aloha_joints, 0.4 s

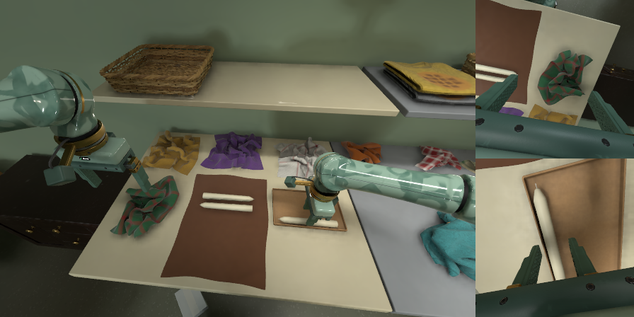R joints 75 41 -95 103 97 -90 1, 435 -185 869, 0 0 -100, 100 1 0, 43. L joints 107 71 -97 129 130 -110 93, 361 297 1065, 1 0 -100, 1 100 0, 110. Torso joints 368. Base. Head 6 46. Camera 136 8 1406, 69 7 -72, 10 -100 0
[1.859, 1.236, -1.691, 2.259, 2.267, -1.916, 1.630, 1.00, 1.317, 0.717, -1.663, 1.796, 1.697, -1.572, 0.015, 0.39, 0.368, 0.000, 0.000, 0.000, 0.098, 0.800]

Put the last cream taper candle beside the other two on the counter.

[1.859, 1.235, -1.691, 2.259, 2.267, -1.916, 1.631, 1.00, 1.279, 0.714, -1.665, 1.764, 1.655, -1.537, -0.017, 0.39, 0.368, 0.000, 0.000, 0.000, 0.098, 0.801]
